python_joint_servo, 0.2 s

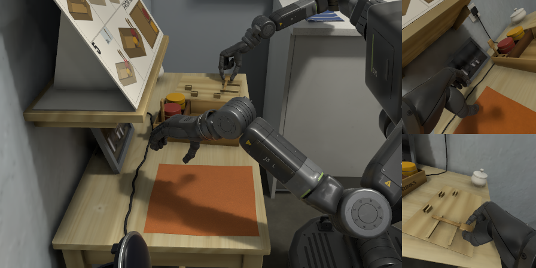R joints 113 88 -122 108 -101 26 -137, 496 -391 28, 11 41 -91, 98 -18 4, 7, tips 15 31 124, 15 61 126, 7 44 66, -10 41 58, -21 40 53. L joints 52 34 -26 97 50 -63 0, 637 184 89, 30 -17 -94, -81 47 -34, 55, tips 15 -12 124, 21 -82 125, 4 -82 125, -12 -83 122, -27 -85 109. Torso joints 173. Base. Camera 542 985 641, 3 -85 -53, -100 -4 0
right.servo_j([1.975, 1.532, -2.121, 1.887, -1.760, 0.461, -2.392])
right.gripper.move(0.007)
right.move_thumb(0.015, 0.031, 0.124)
right.move_index(0.015, 0.061, 0.126)
right.move_middle(0.007, 0.044, 0.066)
right.move_ring(-0.010, 0.041, 0.058)
right.move_little(-0.021, 0.040, 0.053)
left.servo_j([0.906, 0.593, -0.446, 1.701, 0.875, -1.095, -0.007])
left.gripper.move(0.055)
left.move_thumb(0.015, -0.012, 0.124)
left.move_index(0.021, -0.082, 0.125)
left.move_middle(0.004, -0.082, 0.125)
left.move_ring(-0.012, -0.083, 0.122)
left.move_little(-0.027, -0.085, 0.109)
torso.move(0.173)
base.move(0.000, 0.000, 0.000)

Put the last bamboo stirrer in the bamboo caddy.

right.servo_j([1.999, 1.540, -2.087, 1.924, -1.789, 0.511, -2.387])
right.gripper.move(0.000)
right.move_thumb(0.016, 0.040, 0.122)
right.move_index(0.017, 0.051, 0.123)
right.move_middle(0.007, 0.044, 0.064)
right.move_ring(-0.010, 0.041, 0.057)
right.move_little(-0.021, 0.040, 0.052)
left.move_index(0.021, -0.083, 0.125)
left.move_ring(-0.012, -0.082, 0.122)
